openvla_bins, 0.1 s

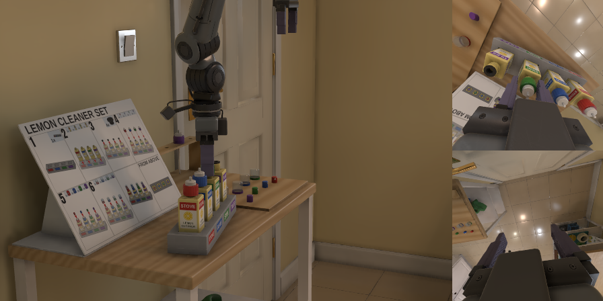R 204 -405 2334, 1 98 21, 43 -20 88, 94. L -42 40 1577, 1 98 22, 3 22 -98, 40. Base. Camera 505, -1 -98 -21

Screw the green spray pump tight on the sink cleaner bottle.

128 128 128 128 128 128 255 128 128 128 127 88 120 108 128 128 128
